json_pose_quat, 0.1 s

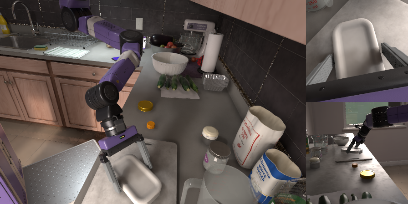R 191 -750 33, 6 -59 -80, -99 -11 0, 110. Camera 11 -1025 509, 55 65 -53, 79 -61 7
{"arm": {"position": [0.191, -0.750, 0.033], "rotation": [0.210, 0.707, -0.634, 0.232], "gripper": 0.110}}

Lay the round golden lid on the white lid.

{"arm": {"position": [0.191, -0.749, 0.038]}}
